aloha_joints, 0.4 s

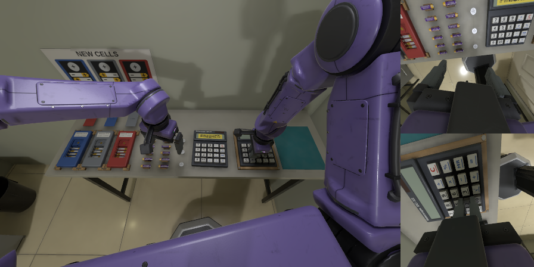R joints 141 -1 -9 128 28 -17 77, 377 -296 43, 0 0 -100, -97 22 0, 15. L joints 125 24 61 113 93 80 -158, 408 44 182, 0 0 -100, -50 -87 0, 94. Torso joints 747. Base. Camera 120 -15 649, 55 -12 -83, -21 -98 0
[2.178, 0.426, 1.068, 1.974, 1.627, 1.398, -2.749, 1.00, 2.467, -0.012, -0.161, 2.235, 0.492, -0.304, 1.351, 0.16, 0.747, 0.000, 0.000, 0.000]

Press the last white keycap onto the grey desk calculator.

[2.178, 0.426, 1.068, 1.974, 1.627, 1.398, -2.749, 1.00, 2.467, -0.011, -0.160, 2.236, 0.492, -0.302, 1.350, 0.26, 0.747, 0.000, 0.000, 0.000]
